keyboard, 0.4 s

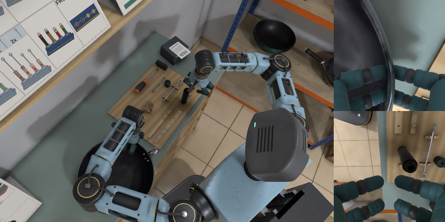R 218 910 598, 8 99 11, -82 0 57, 12, tips 19 -14 109, 19 14 110, -19 14 109, -19 -14 109. L -67 1026 357, -5 98 -17, 32 18 93, 0, tips 19 5 107, 19 -8 107, -19 -10 108, -19 5 107. Base. Camera 1090, 8 88 46, 100 -9 0

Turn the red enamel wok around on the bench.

L> a48 w12 q18
